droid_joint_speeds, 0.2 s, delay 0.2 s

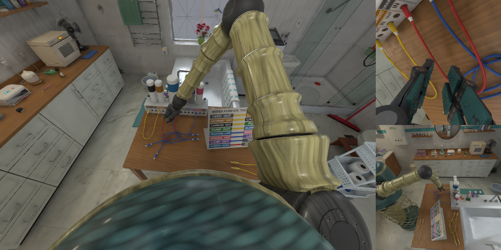R joints 115 13 19 102 16 -1 47, 769 -78 926, 25 37 -89, -89 -28 -37, 26. Torso joints 820. Base. Head -18 52. Camera 122 -24 1661, 59 -19 -79, -31 -95 0

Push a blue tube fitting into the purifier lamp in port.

[0.05, 0.21, 0.07, 0.32, 0.72, 0.53, -0.37, 0.77, 0.002, 0.000, 0.000, 0.00, 0.00, 0.00]
